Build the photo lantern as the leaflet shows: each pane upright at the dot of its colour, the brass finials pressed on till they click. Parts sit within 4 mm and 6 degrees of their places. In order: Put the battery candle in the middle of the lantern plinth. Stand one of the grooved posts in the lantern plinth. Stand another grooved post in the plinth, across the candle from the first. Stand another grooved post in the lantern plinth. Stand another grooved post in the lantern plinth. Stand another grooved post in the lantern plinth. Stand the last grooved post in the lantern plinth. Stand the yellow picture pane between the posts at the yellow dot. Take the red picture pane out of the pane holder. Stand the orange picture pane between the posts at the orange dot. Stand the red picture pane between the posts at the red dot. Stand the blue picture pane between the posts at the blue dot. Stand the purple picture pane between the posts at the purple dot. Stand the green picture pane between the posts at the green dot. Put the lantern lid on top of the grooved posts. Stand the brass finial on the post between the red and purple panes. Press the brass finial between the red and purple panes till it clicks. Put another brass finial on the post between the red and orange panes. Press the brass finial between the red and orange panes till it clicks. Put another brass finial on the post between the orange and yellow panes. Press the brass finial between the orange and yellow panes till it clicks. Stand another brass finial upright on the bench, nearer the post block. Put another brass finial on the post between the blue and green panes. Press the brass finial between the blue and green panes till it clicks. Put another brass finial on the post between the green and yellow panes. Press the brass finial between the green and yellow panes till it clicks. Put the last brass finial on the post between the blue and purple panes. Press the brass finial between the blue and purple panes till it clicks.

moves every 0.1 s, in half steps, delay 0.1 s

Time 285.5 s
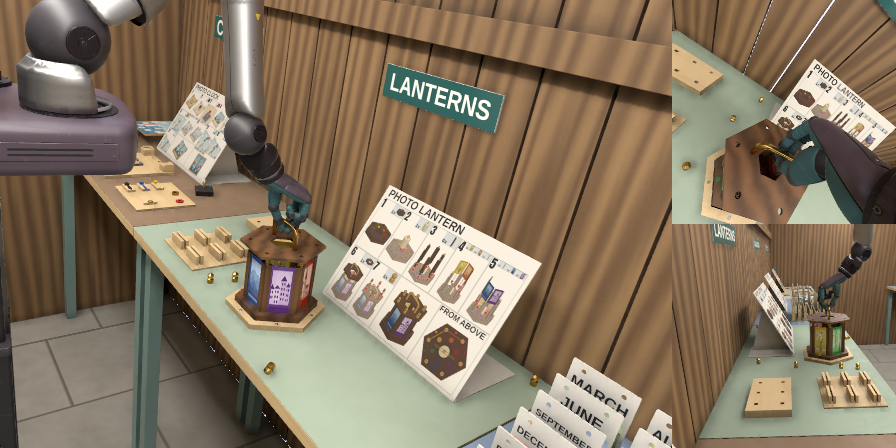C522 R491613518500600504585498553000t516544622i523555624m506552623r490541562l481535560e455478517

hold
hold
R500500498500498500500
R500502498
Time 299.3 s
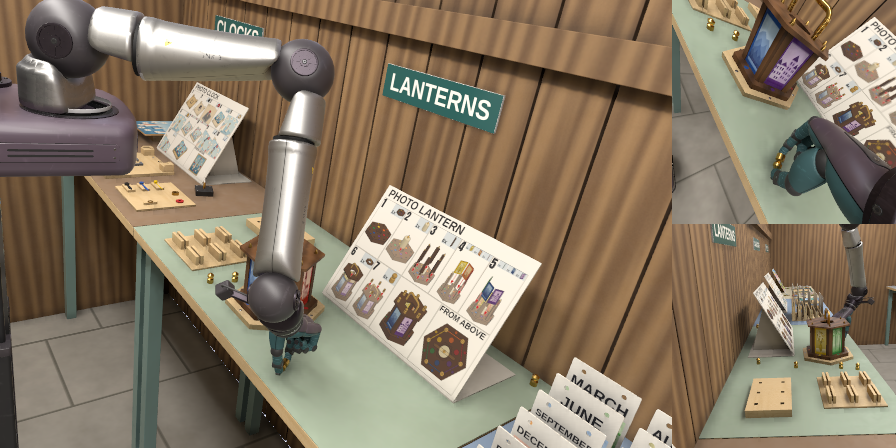C522 R501657465502600504536495593019t515522624i515567626m506544567r491540560l479538557e491528473

Rt500497500i500507500m500500502r500498503l500501502
Rm500500505r500499503
Rm500500505
hold
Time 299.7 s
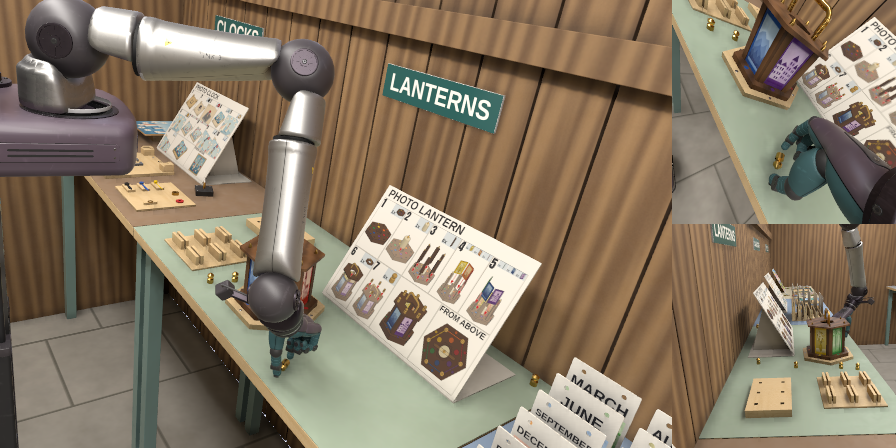C522 R501657465502600504536495593025t515519624i515575625m506544571r491539564l479539559e491528473

Rr500501501
R498498500m500500501
Rr499501501
R498494500r499500501
R498474500
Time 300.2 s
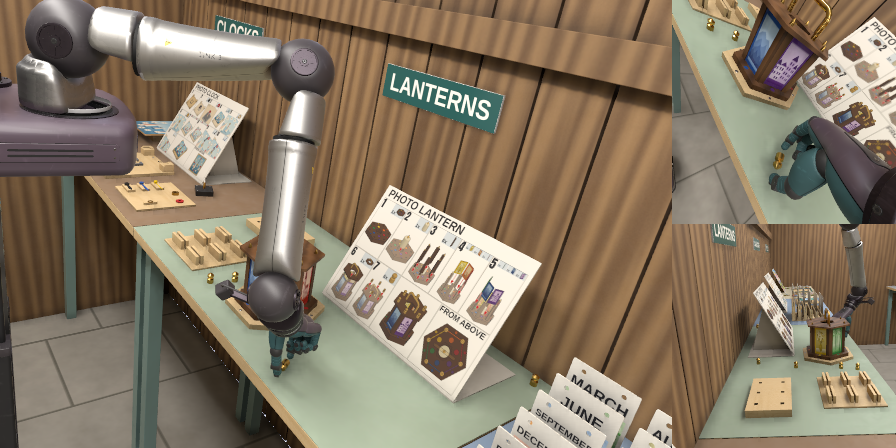C522 R501657465502600504536495593025t515519624i515575626m506544574r490540565l479539559e491528473

R498456500502504500500r500500501
R498456498502514504500
R498468498505528508500
R500480498505538510500
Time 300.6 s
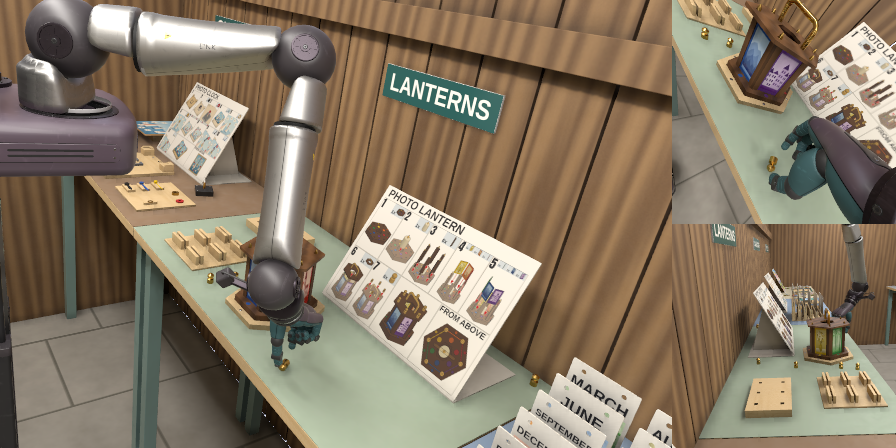C522 R501650465500600506545495589025t515519624i515575626m506544574r490540566l479539559e491522473

R500486498507542511500
R500488498507544511500
R500488498507544509500
R498488498509544509500
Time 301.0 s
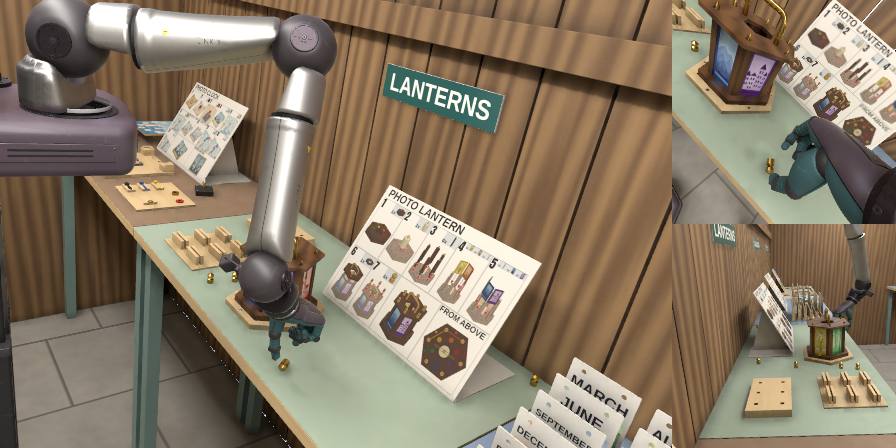C522 R501649465496599510565495576025t515519624i515575626m506544574r490540566l479539559e491519470

R498488498509544509500
R498490498511544507500
R498490498511544507500e499490486
R498490496511544507500
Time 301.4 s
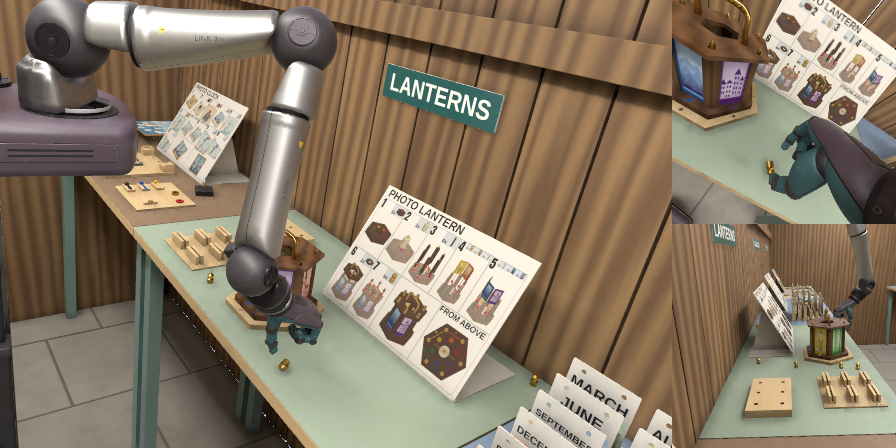C522 R501647465495598518584495553025t515519624i515575626m506544574r490540566l479539559e490516467

R498488496511542507500
R498488496511542505500
R496488498512544503500
R496490498512544503500
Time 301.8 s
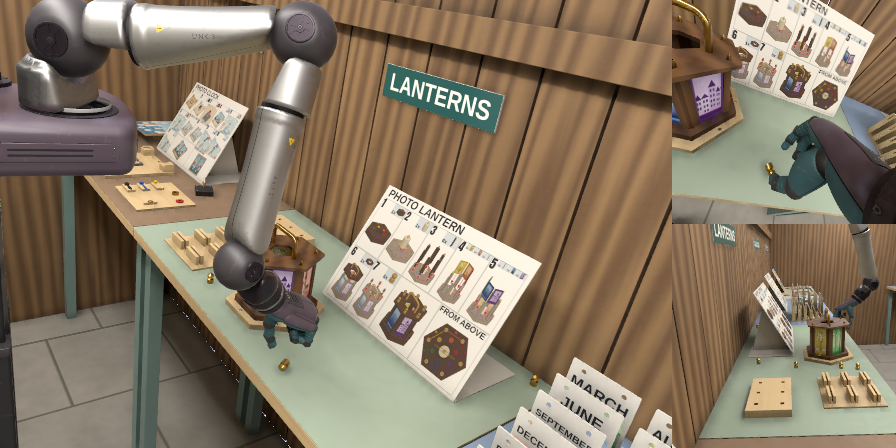C522 R501645464497596526596495529025t515519624i515575626m506544574r490540566l479539559e490514464

R496490496512544503500
R497494494512544503500
R497498494512544501500
R496504496512542499500
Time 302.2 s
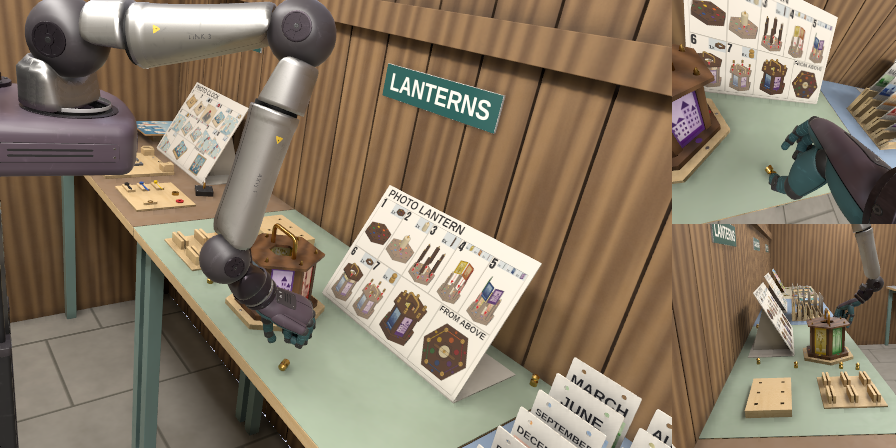C522 R501644464504594533600495503025t515519624i515575626m506544574r490540566l479539559e489514459

R496508496512540499500
R496508496510538499500
R496508498510536499500
R496508498510534497500
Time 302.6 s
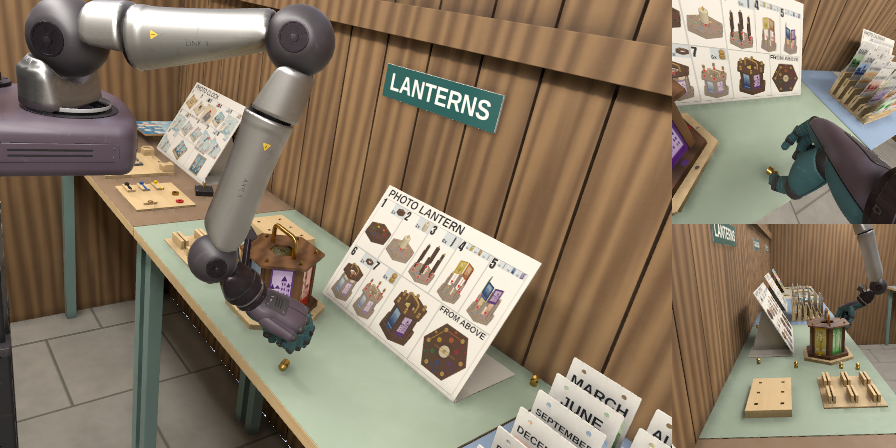C522 R501645464512592537598495482025t515519624i515575626m506544574r490540566l479539559e489517456

R494510499510532497500
R496518500508526497500
R496524500504518498500
R498520500502510498500
